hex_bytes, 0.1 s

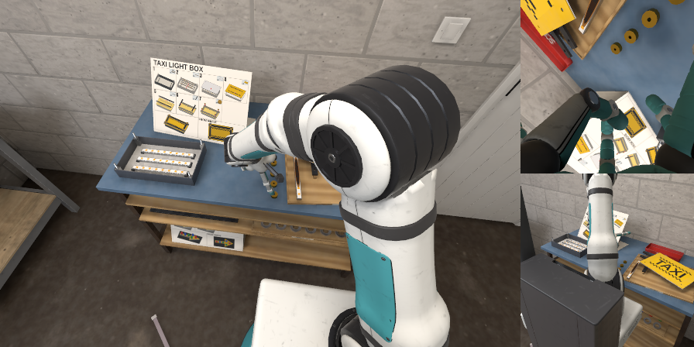R 24 645 550, 29 77 56, -95 15 29, 79, tips 0 23 114, 112 -36 129, 35 48 147, -35 48 147, -115 -38 126. Base. Head 8 53. Camera 796, 0 80 60, 100 0 0

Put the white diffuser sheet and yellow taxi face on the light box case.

8336BB8988327B2638810800800800800800800800800800800800800800800800800800800800800
